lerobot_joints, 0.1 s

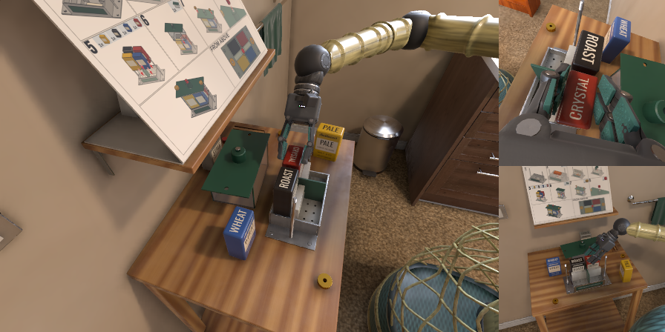R joints 81 33 98 104 108 56 -36, 692 126 147, -12 70 -71, 99 17 0, 46. Torso joints 636. Camera 541 567 581, 38 -59 -71, -87 -49 -7
{"j1.pos": 80.6, "j2.pos": 32.7, "j3.pos": 98.2, "j4.pos": 103.6, "j5.pos": 108.0, "j6.pos": 56.4, "j7.pos": -36.2, "grip.pos": 41, "t1.pos": 636.4}

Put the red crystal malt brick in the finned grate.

{"j1.pos": 80.6, "j2.pos": 32.6, "j3.pos": 98.2, "j4.pos": 103.5, "j5.pos": 108.0, "j6.pos": 56.5, "j7.pos": -36.4, "grip.pos": 54, "t1.pos": 636.4}
